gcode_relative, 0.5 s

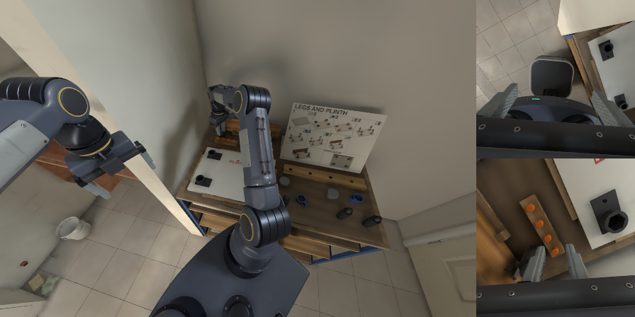R 552 -473 119, 0 1 -100, -14 99 1, 30. L 377 -15 366, 0 0 -100, 0 -100 0, 110. Base. Head -46 52. Camera 25 -56 726, 42 -44 -79, -73 -69 0

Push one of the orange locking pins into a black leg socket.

T1 G91 G1 X5.2 Y-13.9 Z5.6 A-0.3 B-0.1 C1.1 S29.6
